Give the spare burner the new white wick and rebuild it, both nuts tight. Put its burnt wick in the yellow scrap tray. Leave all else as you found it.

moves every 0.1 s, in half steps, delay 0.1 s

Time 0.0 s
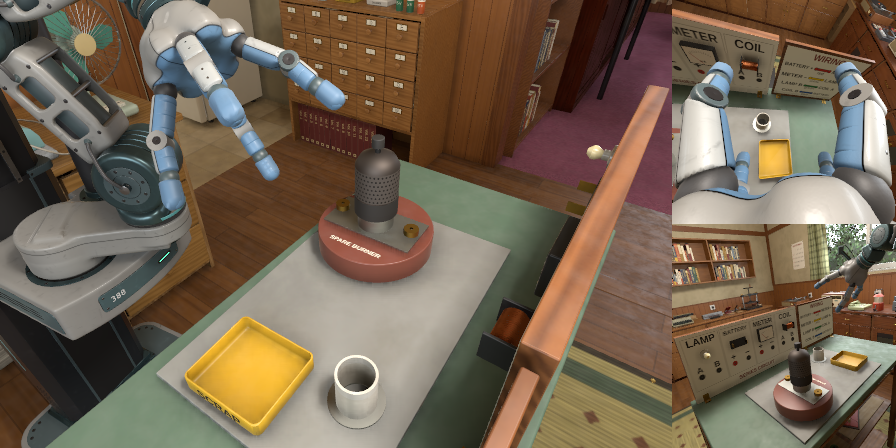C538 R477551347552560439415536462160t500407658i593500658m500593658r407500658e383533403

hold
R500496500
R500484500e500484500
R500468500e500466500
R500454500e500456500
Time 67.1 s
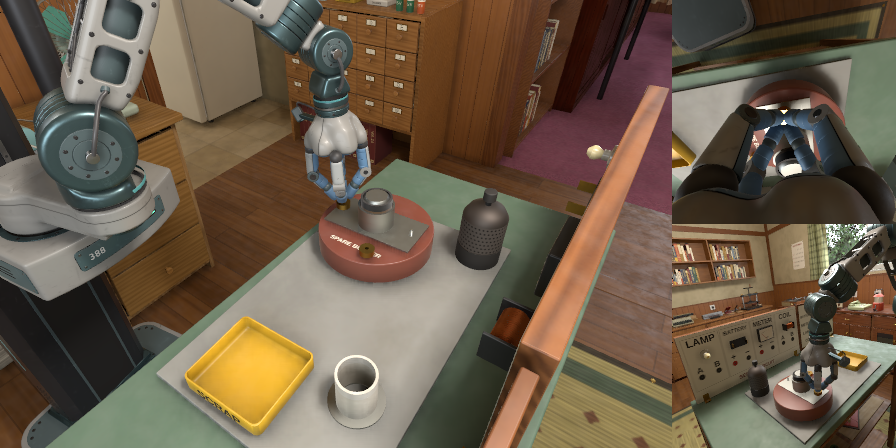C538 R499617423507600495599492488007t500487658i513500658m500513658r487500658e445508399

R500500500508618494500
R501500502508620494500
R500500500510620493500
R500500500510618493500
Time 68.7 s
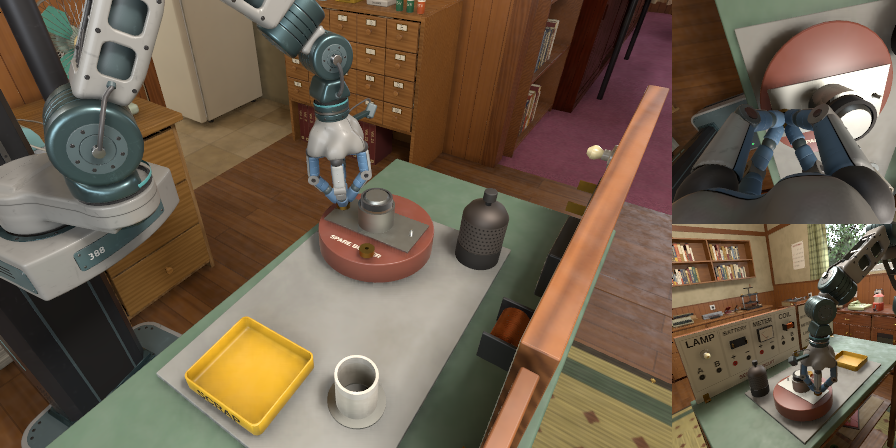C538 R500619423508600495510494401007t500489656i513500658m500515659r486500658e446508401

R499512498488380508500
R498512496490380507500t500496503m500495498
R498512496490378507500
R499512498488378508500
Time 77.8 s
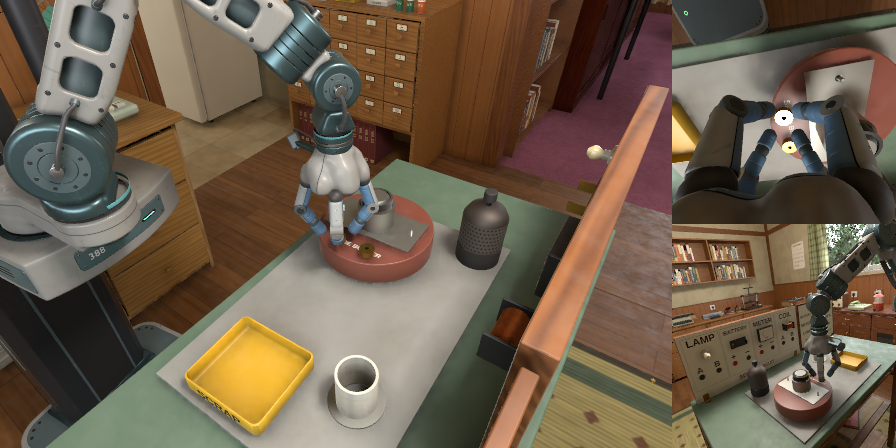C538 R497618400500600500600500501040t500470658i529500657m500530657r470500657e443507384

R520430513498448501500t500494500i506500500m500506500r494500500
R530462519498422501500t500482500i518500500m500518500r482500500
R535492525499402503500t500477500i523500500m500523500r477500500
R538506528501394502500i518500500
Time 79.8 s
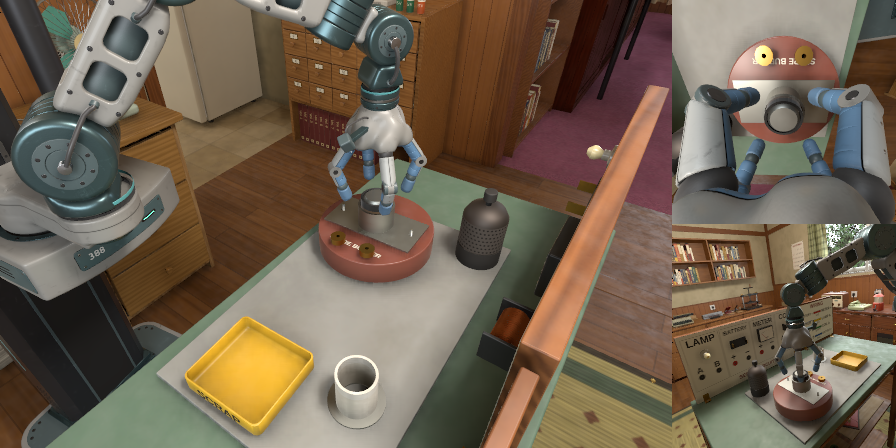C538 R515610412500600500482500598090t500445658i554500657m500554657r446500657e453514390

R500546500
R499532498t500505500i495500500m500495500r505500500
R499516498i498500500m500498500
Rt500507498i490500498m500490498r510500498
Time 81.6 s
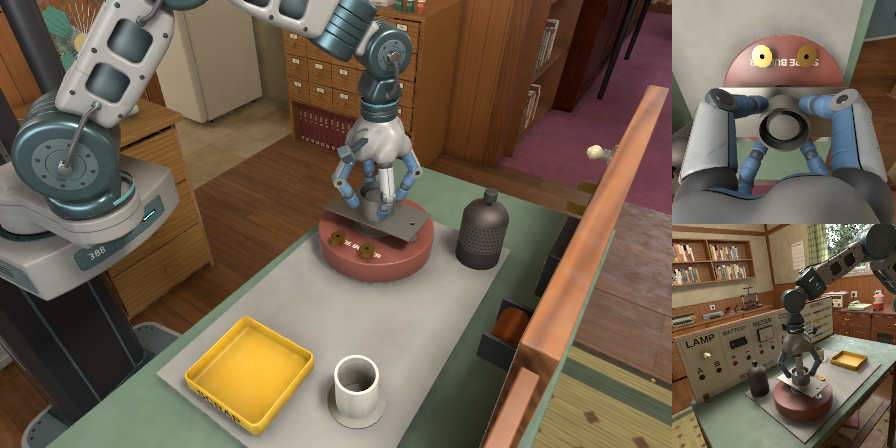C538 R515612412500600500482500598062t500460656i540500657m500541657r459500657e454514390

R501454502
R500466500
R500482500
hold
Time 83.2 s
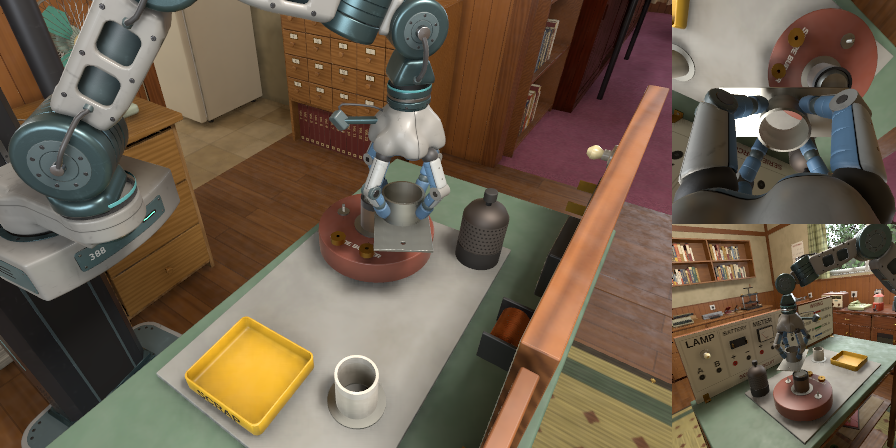C538 R524601390501600499582500557062t500460656i540500657m500541657r459500657e455514383

R528510435501602497500i479501493r520501494
R523528444499588498500i479501493r520501494
R517548453500570500500i479501493r520501494
R511564472502544499500i479501493r520501494
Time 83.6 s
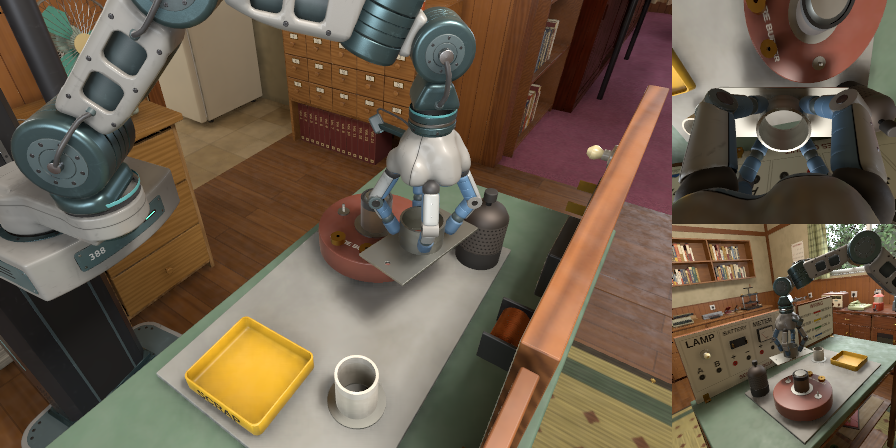C538 R530604377501600499599499487062t500460656i540500657m500541657r459500657e460517378

R506574486501520497500i479501493r520501494
R500576496499506498500t500511497i479501493r520501494
R500576500i479501492r520501494
R501568502i479502492r520501494
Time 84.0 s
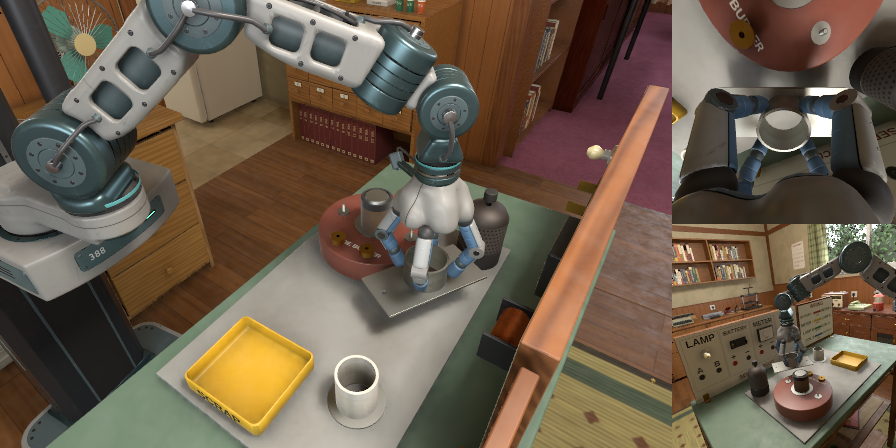C538 R531619372501600499594499466062t500460656i540500657m500541657r459500657e466523377

R498556501i479502493m501478492r520501494
R498538501i480502493m501478492r520502494
R500524500i480502493m501478492r520502494
R500510500i480502493m501478492r520502494
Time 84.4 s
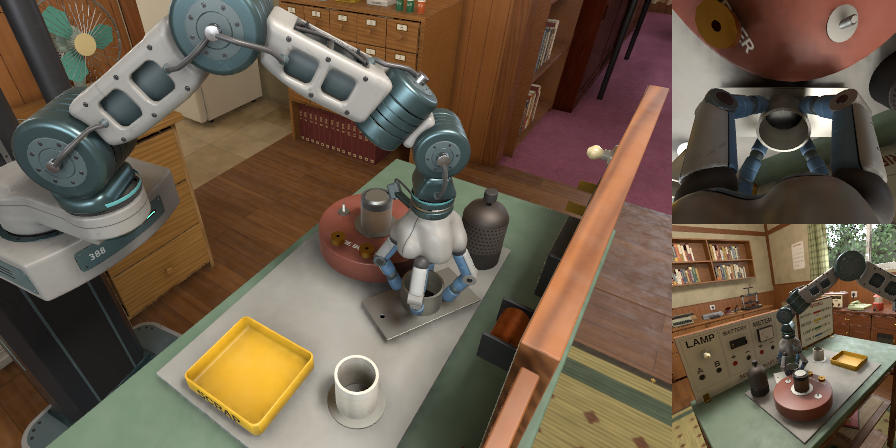C538 R531632373501600499594498466062t500460656i540500656m500541657r459500657e470528377

R500502500i480502493m501478492r520502494
Ri480502493r520502494
Ri480502493r520502494
R500500500500502500500t500508498i484501495m500483494r515501496
Rt500503499i495500498m500494498r505500499
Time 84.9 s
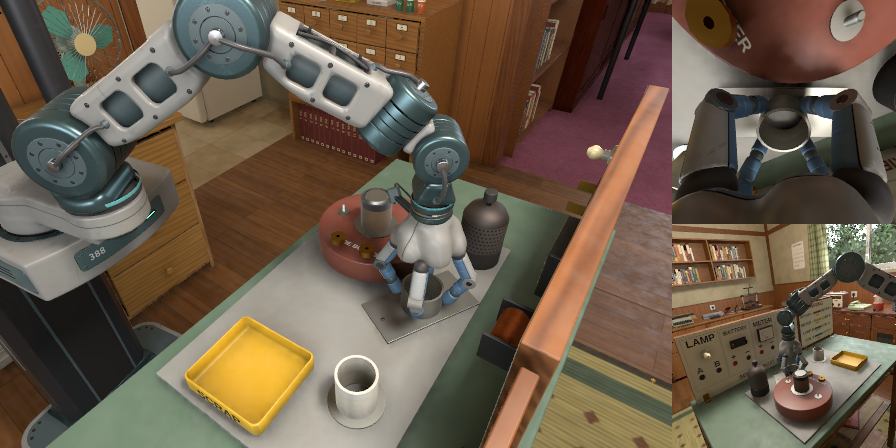C538 R531633373501600499594499467062t500460656i540500656m500541657r459500657e470529377

Rt500499500i501500500m500501500r499500500
Rt500497500i503500500m500503500r497500500
R500496500t500495500i505500500m500505500r495500500
R500484500t500489500i511500500m500510500r490500500
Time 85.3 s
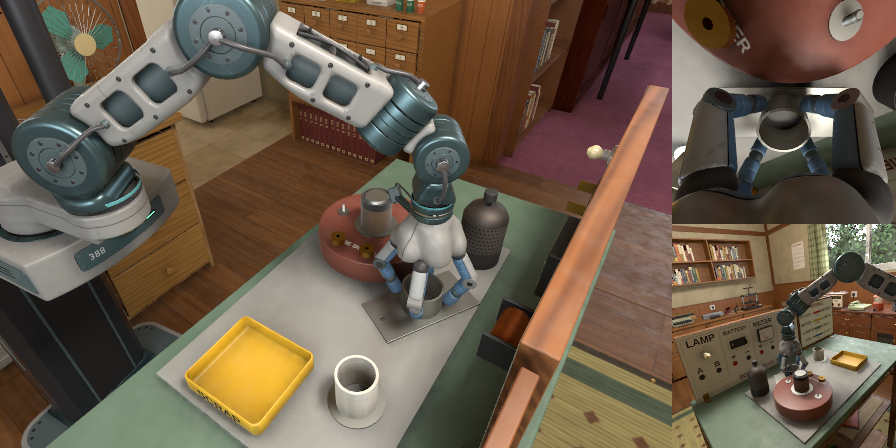C538 R531633373501600499594499466068t500457656i543500657m500544657r456500657e470529377

R500466500t500492501i509500501r492500501
R498442501t500495501
R497422504501504497500r498500500
R492414515504516496500
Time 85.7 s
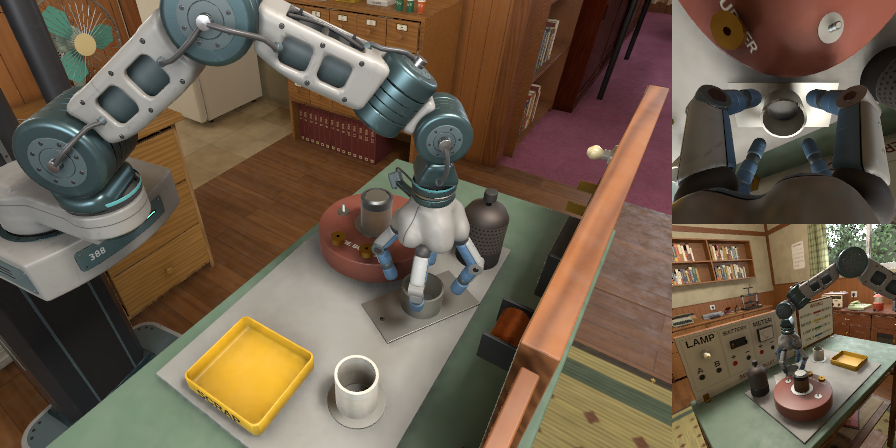C538 R531624373501600499594498465086t500448657i552500657m500552657r448500658e468526377

R486418530509532491500i499500500m500500501r501500500
R475440553517556485500t500505500i492500499m500493500r508500499
R465460573528576479500t500502500i498500500m500497500r502500500
R458472586537588479500t500506499i491500499m500491499r509500499e422446501
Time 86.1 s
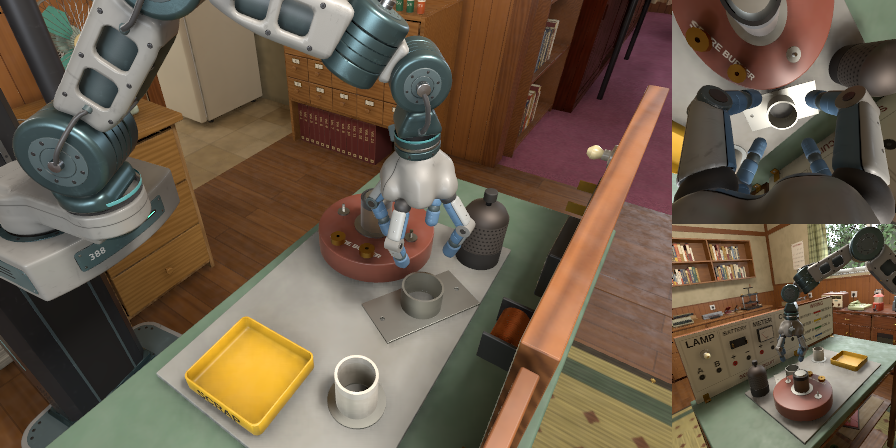C538 R528609381512599506578494437081t500450657i548500657m500550657r451500657e457514378

R457474589545592482500t500499500i503500500m500501500r498500500e420454502
R457478584549586487500
R461480578548578489500
R470484564542564495500
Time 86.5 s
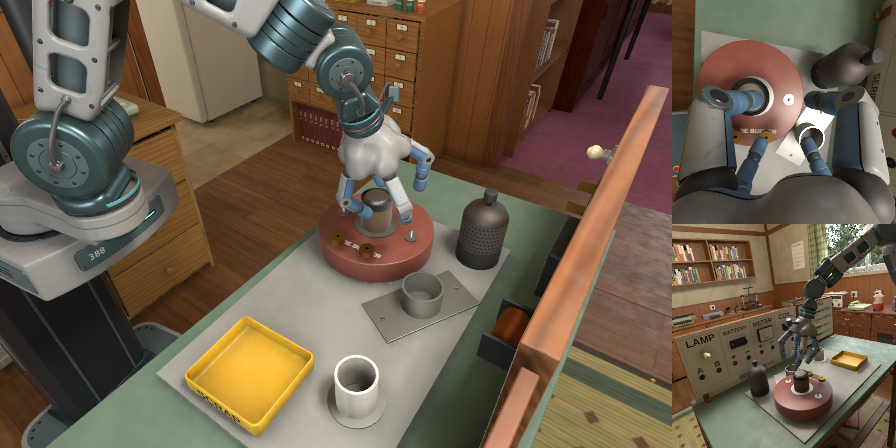C538 R519604400533592522524514404080t500450657i549500657m500549657r451500657e441504379

R476486550535548498500
R484492535526532498500
R489494523517520498500
R494498510509510500500
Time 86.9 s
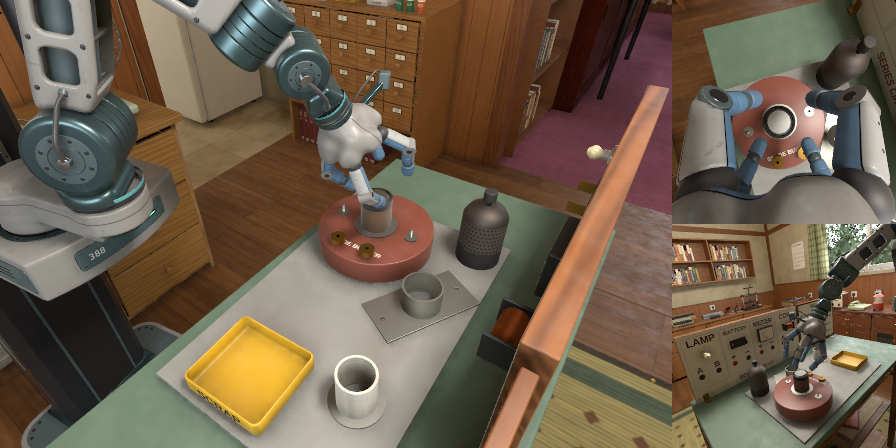C538 R515601410544585529493536407081t500450657i550500657m500550657r450500657e432500382

hold
hold
hold
hold
R500512500
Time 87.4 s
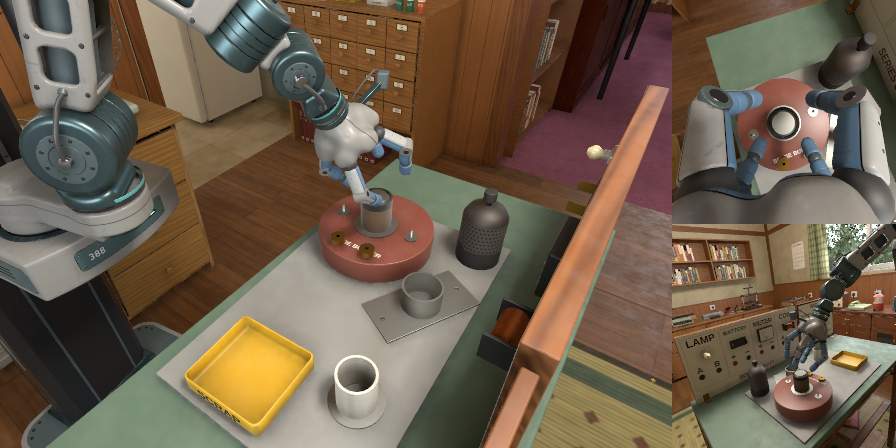C538 R514601411545584530490538408081t500450657i550500657m500550657r450500657e431500382

R501526502
R501542502
R500554500
R499556498
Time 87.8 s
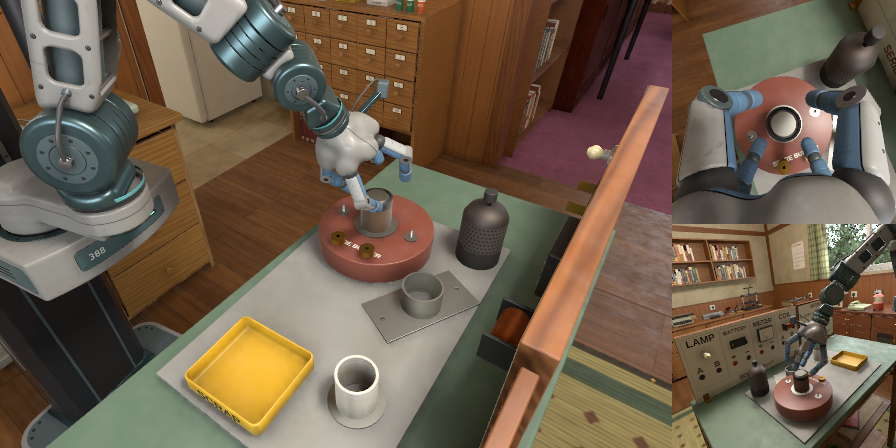C538 R515606411545584530491538408081t500450657i550500657m500550657r450500657e435501382

R499550498t500505500i496500500m500495500r504500500
R500536500
R500524500t500505500i496500500r504500500
R498512501t500503500i496500500m500497500r504500500
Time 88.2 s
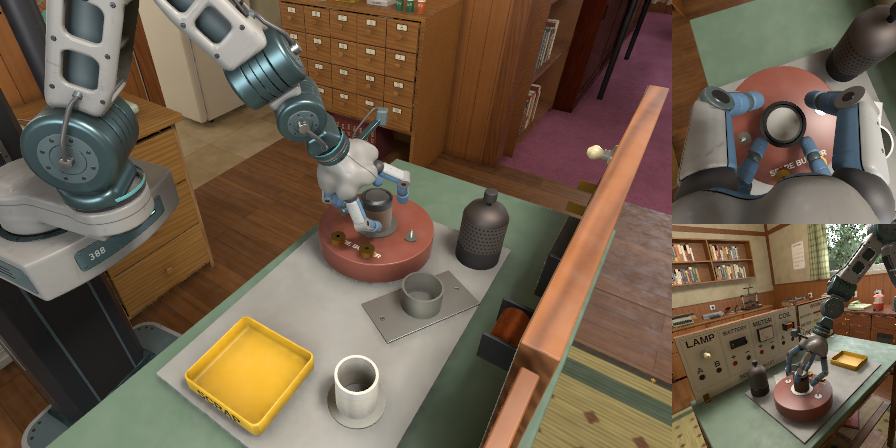C538 R515616411545584530491538408074t500453657i548500657m500547657r452500657e443504383

Rm500496500
Rt500505499i492500499m500491499r508500499
Rt500502500i498500500m500498500r502500500
Rt500505499i494500499m500495499r506500499
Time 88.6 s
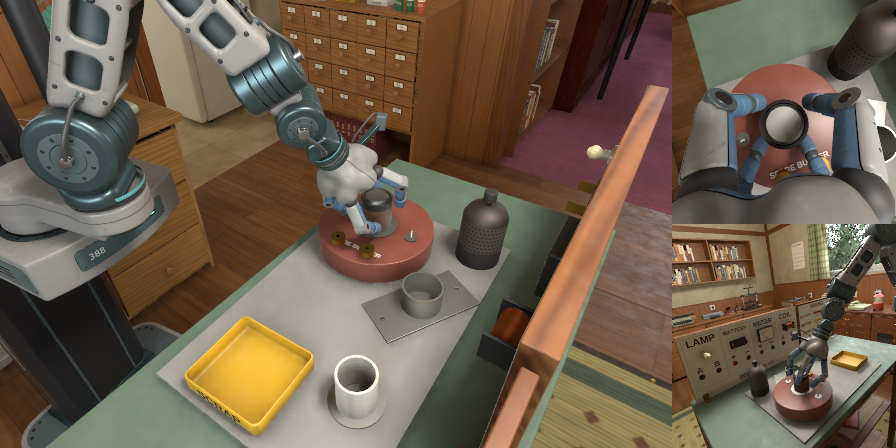C538 R514618411545584530491538408065t500457657i543500657m500541657r457500657e444505383

Rt500504501i497500501m500496501r503500501
Rt500499501i497500501r503500501
Rt500501500i498500500m500498500r502500500
Rt500505498i493500498m500494498r507500498
Rt500509497i488500496m500489496r511500496
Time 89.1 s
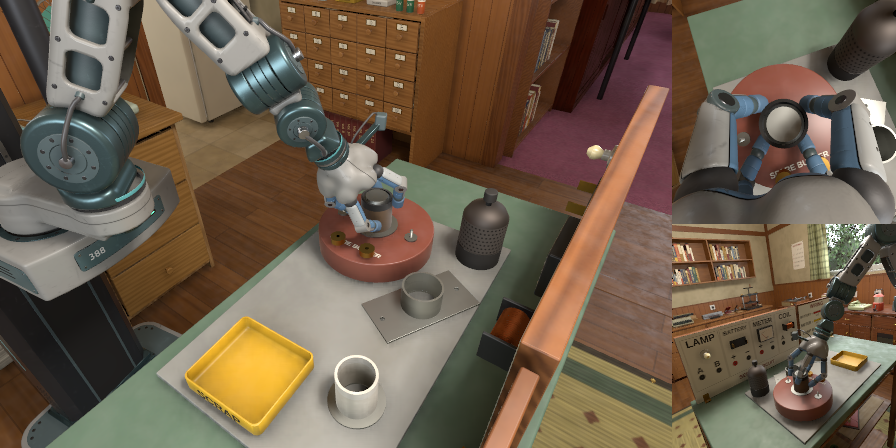C538 R514618411545584530491538408061t500459658i540500658m500539658r460500658e444505383

hold
Rt500507498
Ri490500497
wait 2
R500486500
R502466499
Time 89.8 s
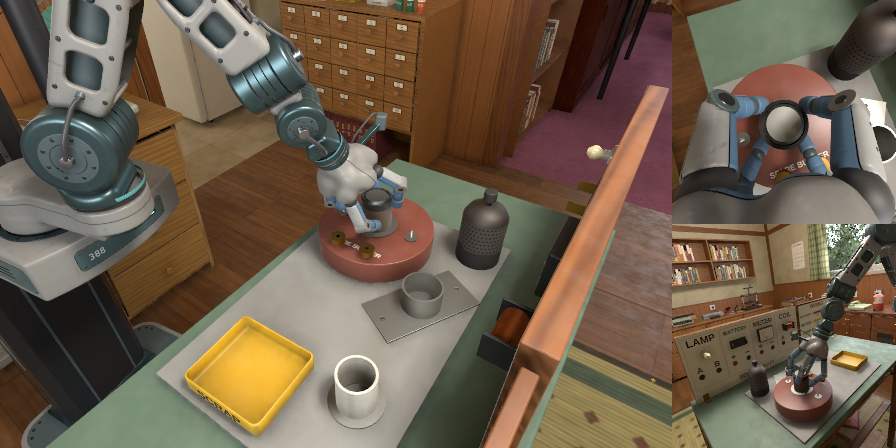C538 R514618411545584530491538408058t500461657i539500657m500538657r461500657e444505383

R500440500
R500422500
R500410500
R495412494
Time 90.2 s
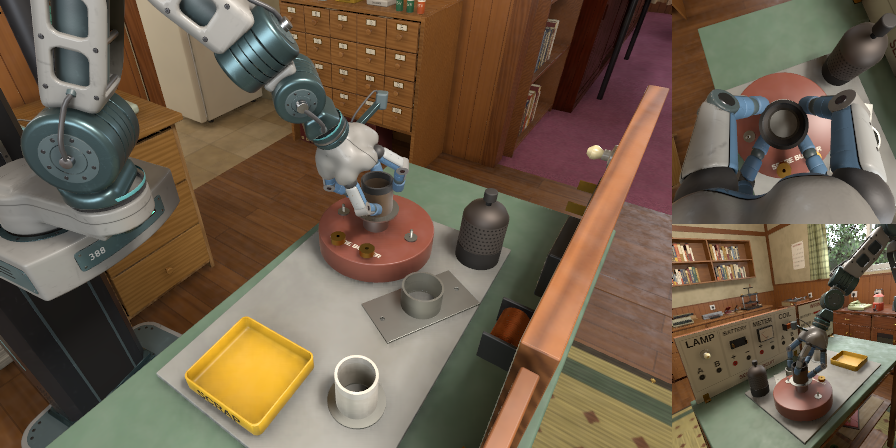C538 R514606411545584530491538408058t500461657i539500657m500538657r461500657e435501383

R479438470499510503500
R462472443498520505500
R452502426498524505500
R445522418500526504500
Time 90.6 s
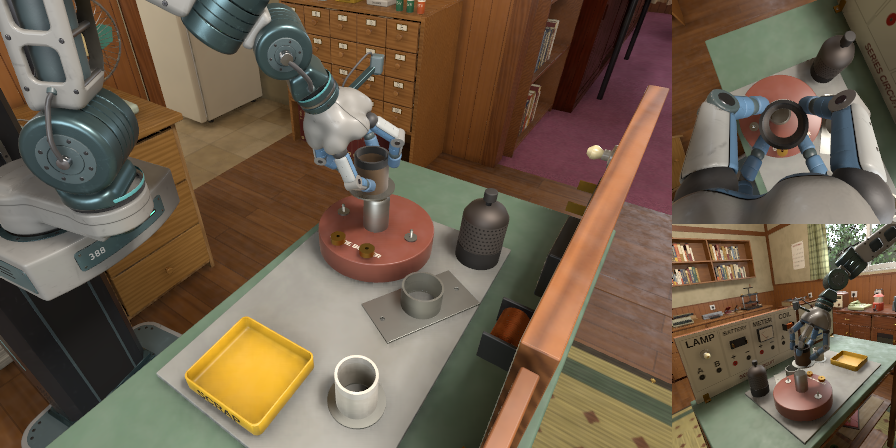C538 R510593405546585526483537409058t500461657i539500657m500538657r461500657e421498380

R443532417499528503500e453500477
R444532419497528504500e455500473
R449528425497526504500e462500461
R453526432498524501500e468500445
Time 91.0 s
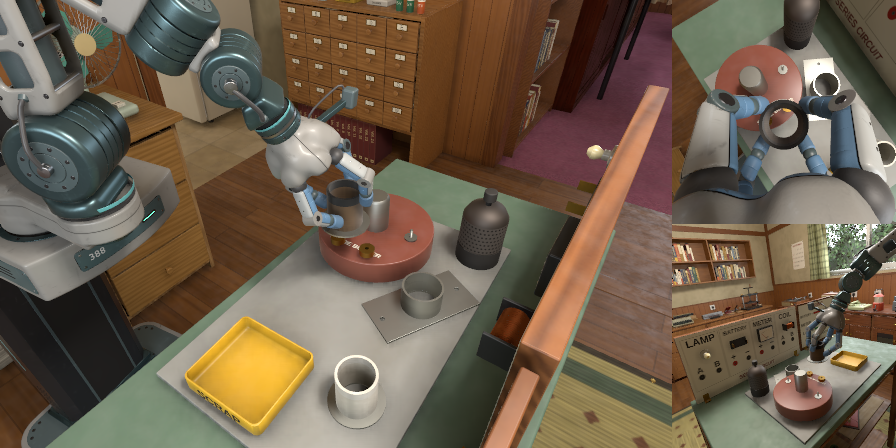C538 R498599387548586516465536414058t500461657i539500657m500538657r461500657e410498375

R452526430500524500500e469500437
R446528424500526500500e467500443
R443530421500526500500e468502453
R442530419499526498500e468502462
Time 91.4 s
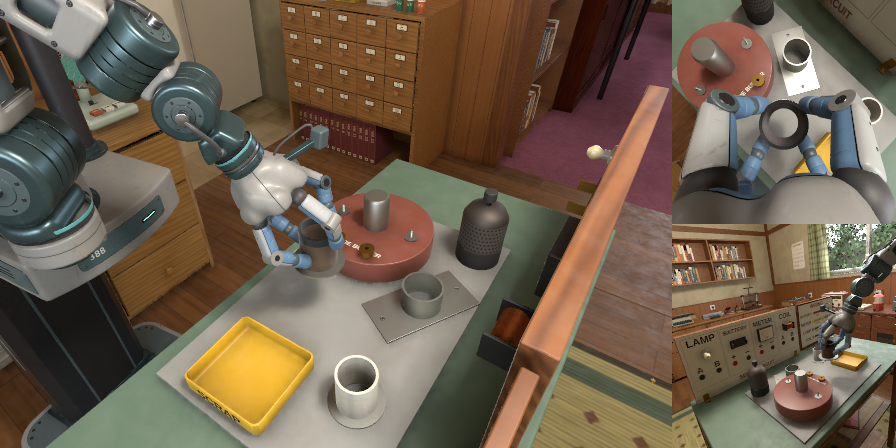C538 R488605371550587506449535422058t500461657i539500657m500538657r461500657e403498363

R444530419499528498500e470504470
R444530419499528498500e472506476
R445530422498526496500e475508481
R449526429500524496500e479508484
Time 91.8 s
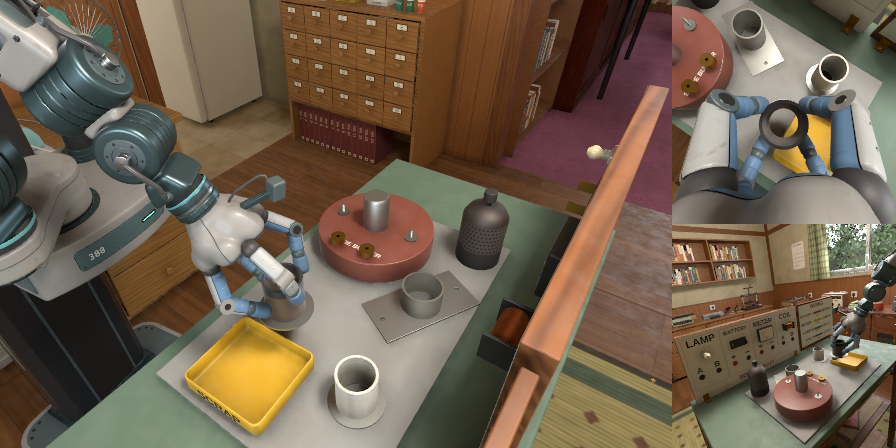C538 R475611353551586496434536434058t500461657i539500657m500538657r461500657e397499356

R460522442501520497500e487508487
R473514460499512498500e488506490
R484508477499506498500
hold
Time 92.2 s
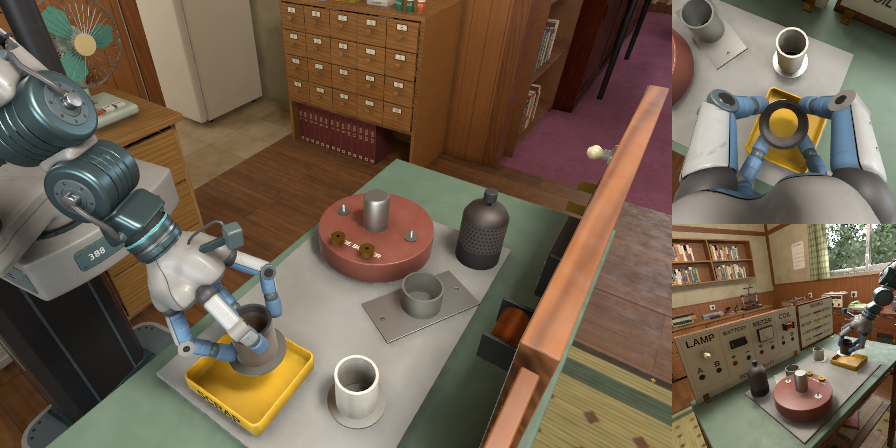C538 R467616341552584488426538444058t500461657i539500657m500538657r461500657e394501354

R499502498500502500500
hold
hold
hold
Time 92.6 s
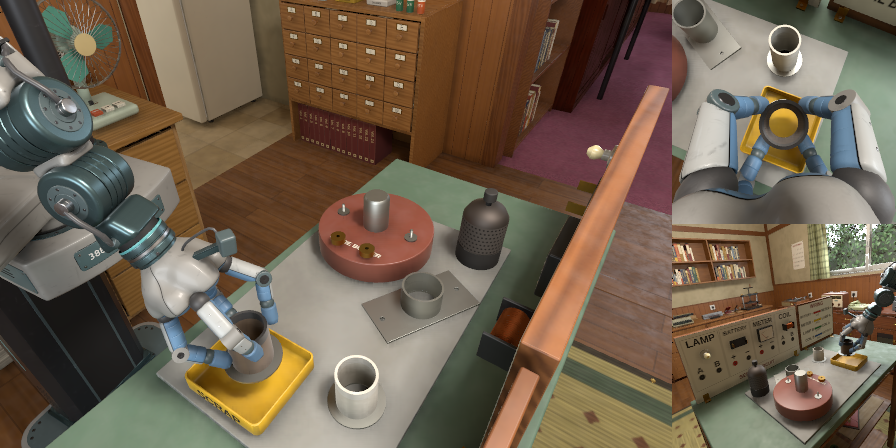C538 R466617339553584487426538445058t500461657i539500657m500538657r461500657e393501353

R499516503499500503500
R500534504500500504500e530516496
R499548503e538524496
R498550501
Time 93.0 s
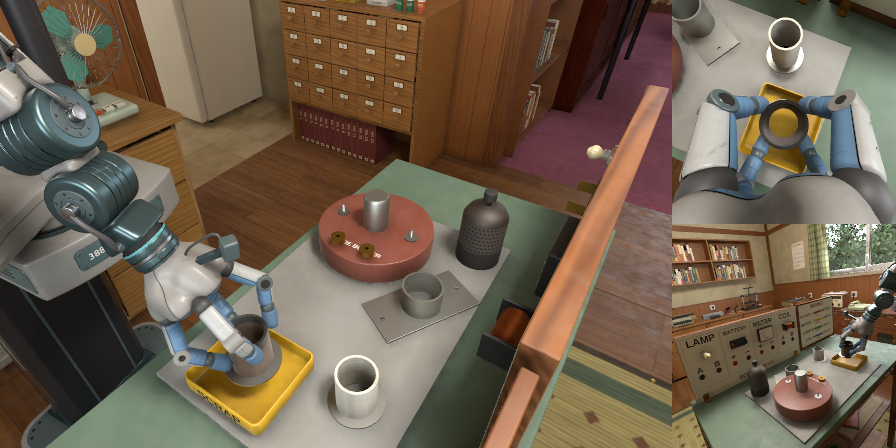C538 R466620340551585487425537445058t500461657i539500657m500538657r461500657e397503353

R500540500
R500526500
R500512500
hold
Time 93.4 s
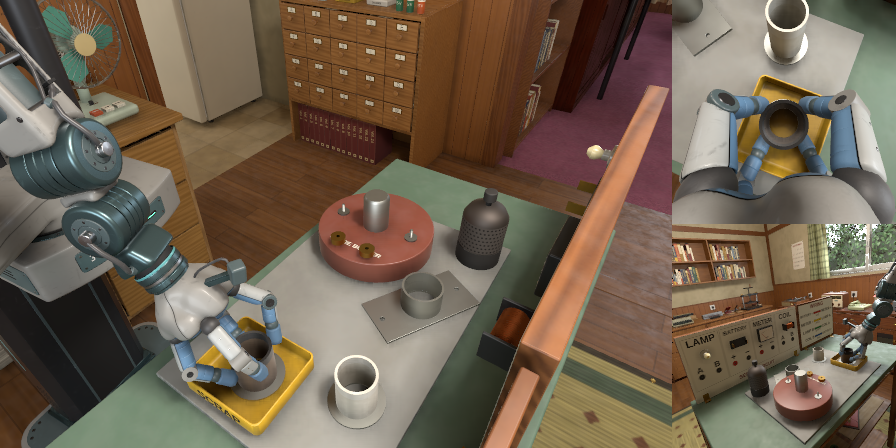C538 R466629340551585487425536445058t500461657i539500657m500538657r461500657e405507353

R500500500
hold
Rt500504499i492499498m500492497r508499498
Rt500501499i497500499m500497499r503500499
R500498500t500499500i501500500m500501500r499500500
Rt500497500i503500500m500503500r497500500
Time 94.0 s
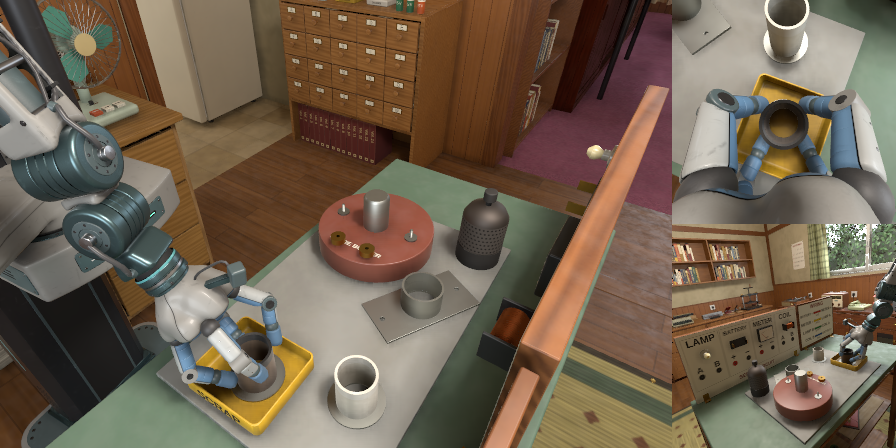C538 R466629340551585487425536445060t500460657i540500657m500538657r461500657e406507352

R500496500t500495500i505500500m500505500r495500500
R500482500t500491500i509500500m500510500r491500500
R500462500t500494500
R502436499e411490513
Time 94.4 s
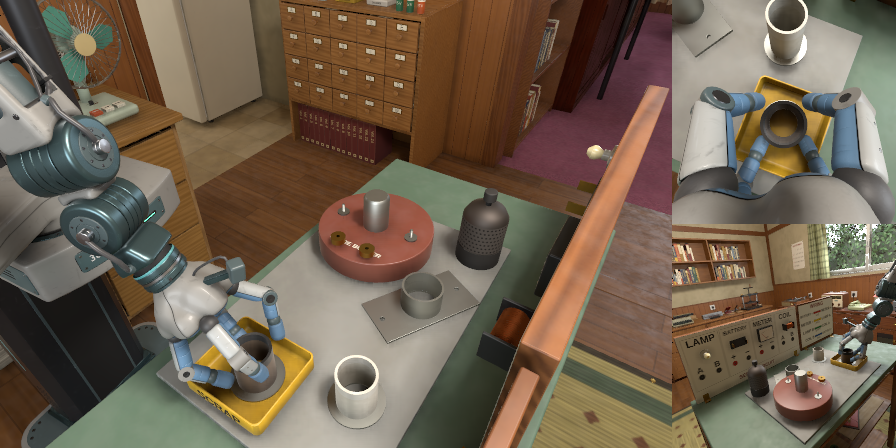C538 R466627340551585487425537445074t500453657i546500657m500546657r454500657e404506353

R510420497e406490513
R534428492
R576456482t500498501r499500501
R601484474499500498500
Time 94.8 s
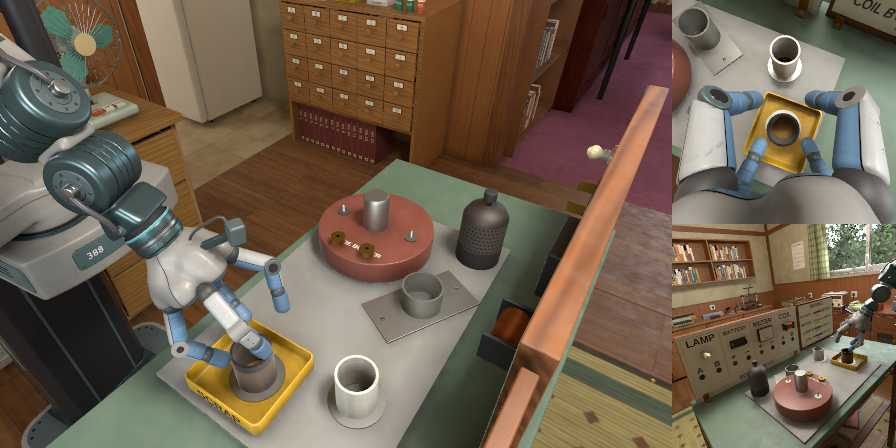C538 R471612338551585487425537445079t500451657i549500657m500549657r451500657e389503354

R604498471500500496500m500501500
R603508473
R597510474
R573506481498500496500
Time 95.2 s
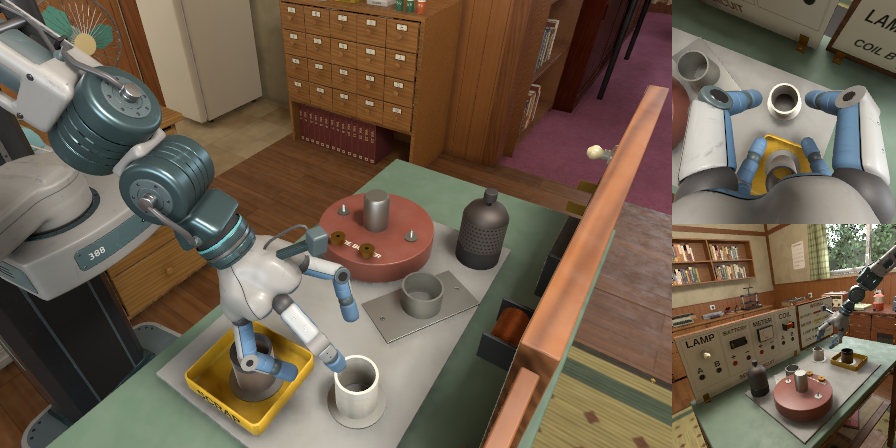C538 R493612333552585488426537445082t500449658i550500657m500550657r450500658e404508351

R546504488
R521502494
R508500498
hold
